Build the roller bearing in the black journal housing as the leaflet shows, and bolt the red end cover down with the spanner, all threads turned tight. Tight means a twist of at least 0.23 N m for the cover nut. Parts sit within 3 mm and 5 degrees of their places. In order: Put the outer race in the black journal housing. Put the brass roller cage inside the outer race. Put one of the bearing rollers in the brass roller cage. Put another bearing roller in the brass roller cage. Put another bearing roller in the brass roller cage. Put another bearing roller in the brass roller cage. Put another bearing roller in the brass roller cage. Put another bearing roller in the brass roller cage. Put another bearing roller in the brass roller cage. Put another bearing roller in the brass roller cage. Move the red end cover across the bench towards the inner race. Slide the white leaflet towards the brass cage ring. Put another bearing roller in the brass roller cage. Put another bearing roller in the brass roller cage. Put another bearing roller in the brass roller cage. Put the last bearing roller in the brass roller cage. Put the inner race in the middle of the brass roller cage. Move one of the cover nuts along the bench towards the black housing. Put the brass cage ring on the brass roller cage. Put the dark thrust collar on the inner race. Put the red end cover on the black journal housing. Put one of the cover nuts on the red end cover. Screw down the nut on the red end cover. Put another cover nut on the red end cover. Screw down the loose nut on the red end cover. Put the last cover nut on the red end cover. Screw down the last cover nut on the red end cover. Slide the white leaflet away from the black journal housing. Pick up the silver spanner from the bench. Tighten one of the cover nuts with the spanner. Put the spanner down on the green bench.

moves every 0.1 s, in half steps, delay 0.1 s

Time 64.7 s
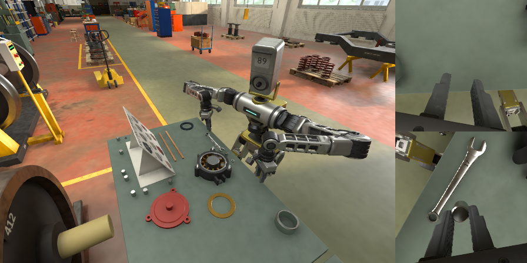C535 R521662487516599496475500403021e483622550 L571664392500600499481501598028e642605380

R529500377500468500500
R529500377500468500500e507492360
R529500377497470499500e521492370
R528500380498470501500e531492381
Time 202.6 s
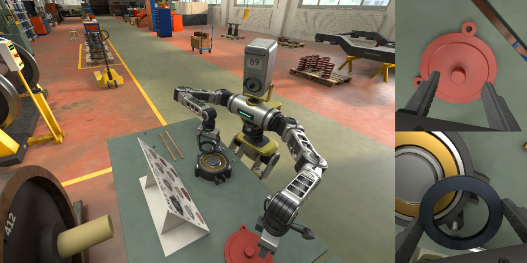C535 R517668446500600501411500546104e478613502 L554662320500600501446501416056e604621370

R520504434
R509514461498498501500
R502524486
R498522496
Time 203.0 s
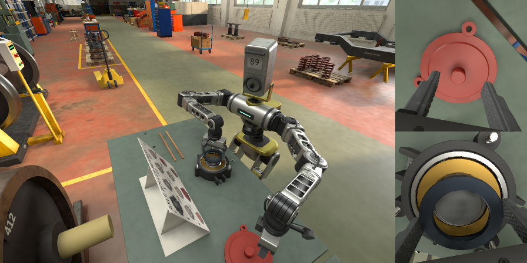C535 R522670434500600501410499544104e483614494 L554662320500600501446501416056e604621370

R497510499
R497502499
hold
hold
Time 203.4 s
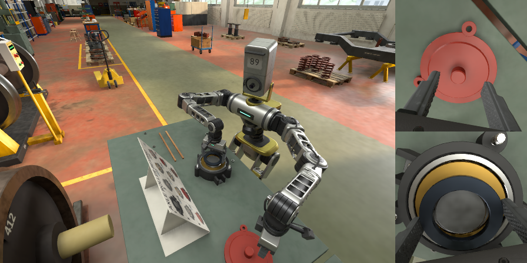C535 R521673433500600500410499544104e482615494 L554662320500600501446501416056e604621370

R500498500
hold
R500502500499500498500
R502504499
R502506499
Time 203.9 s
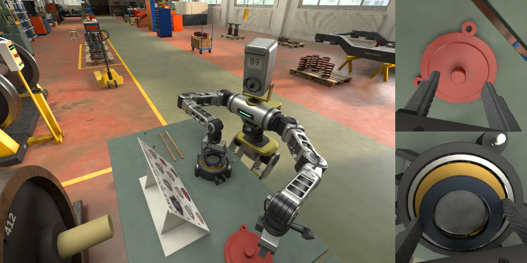C535 R521674433500600500410500544104e482616494 L554662320500600501446501416056e604621370

R502508499
R500508500
R501508502498500501500
R501508502
